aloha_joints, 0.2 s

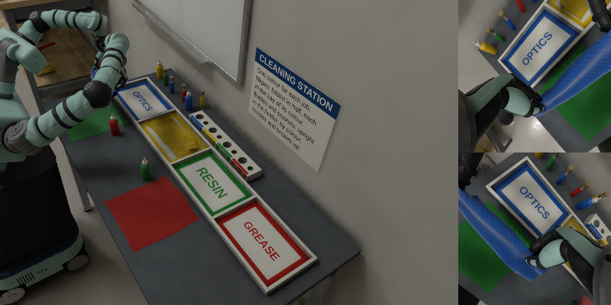R joints 144 57 -92 84 -95 119 -161, 534 -90 178, -66 6 -75, 75 -1 -66, 2, tips 12 32 105, 18 45 106, 4 47 105. L joints 142 54 -90 81 165 -122 98, 542 85 177, -64 2 -76, -76 3 64, 0, tips 13 -31 105, 18 -43 106, 3 -42 105. Torso joints 55. Base. Camera 95 -1402 1066, 47 56 -68, 80 -60 7
[2.484, 0.947, -1.570, 1.419, 2.871, -2.127, 1.703, 0.00, 0.013, -0.031, 0.105, 0.018, -0.043, 0.106, 0.003, -0.042, 0.105, 2.511, 0.995, -1.613, 1.467, -1.650, 2.069, -2.803, 0.02, 0.012, 0.032, 0.105, 0.018, 0.045, 0.106, 0.004, 0.047, 0.105, 0.055, 0.000, 0.000, 0.000]

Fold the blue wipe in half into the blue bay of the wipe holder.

[2.426, 0.914, -1.589, 1.372, 2.851, -2.100, 1.649, 0.00, 0.013, -0.034, 0.104, 0.017, -0.041, 0.105, 0.003, -0.042, 0.105, 2.446, 0.964, -1.622, 1.422, -1.651, 2.050, -2.828, 0.00, 0.012, 0.034, 0.104, 0.018, 0.043, 0.106, 0.004, 0.046, 0.105, 0.076, 0.000, 0.000, 0.000]
